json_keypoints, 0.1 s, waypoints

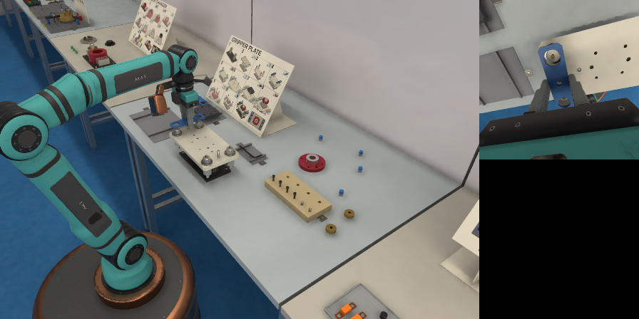R 379 179 983, 0 0 -100, 22 -98 0, 35. Base. Camera 110 -1021 1700, 29 75 -59, 93 -37 -1
{"arm": {"points": [378.8, 179.2, 1102.9, 372.8, 205.9, 982.8, 384.9, 152.2, 982.9]}, "base": [0.0, 0.0, 0.000]}

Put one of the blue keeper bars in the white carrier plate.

{"arm": {"points": [378.7, 179.2, 1092.9, 376.7, 188.8, 972.9, 381.0, 169.3, 972.9]}, "base": [-0.2, -0.9, 0.000]}
